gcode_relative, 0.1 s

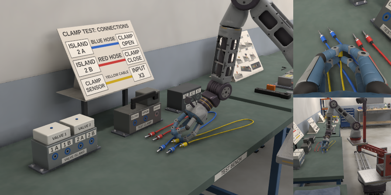R 750 177 29, 41 65 -64, 85 -53 0, 0, tips 18 -3 147, 18 6 148, -18 3 146, -18 -15 146. Base. Camera 185 1427 620, 47 -83 -31, -87 -49 1

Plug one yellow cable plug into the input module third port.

G4 P0
